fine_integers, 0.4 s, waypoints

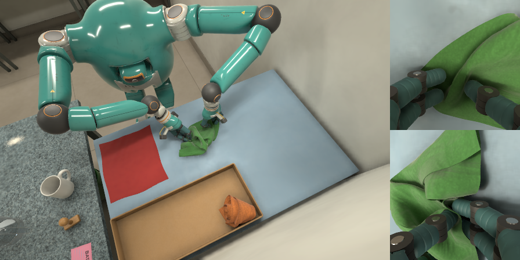R 430 157 28, 35 47 -81, -47 -66 -59, 0, tips 0 -6 146, 12 6 147, -12 5 148. L 383 281 17, -1 3 -100, 41 -91 -3, 19, tips 0 18 145, 12 -17 147, -12 -19 146. Base. Camera 804 137 833, -44 7 -89, 25 97 -5
42979,15740,2781,-24084,7772,-2644,0,0,-567,14638,1152,552,14719,-1152,538,14792,38258,28132,1688,-30428,-6545,7,1913,0,1815,14479,1151,-1726,14666,-1152,-1890,14638,0,0,0

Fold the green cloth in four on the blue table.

42981,15775,2795,-24088,7774,-2642,0,0,1432,13604,1152,-835,14053,-1151,-1171,13985,38153,28247,1383,-30356,-6533,74,769,0,1293,14563,1152,-949,14659,-1151,-1226,14639,-14,8,2
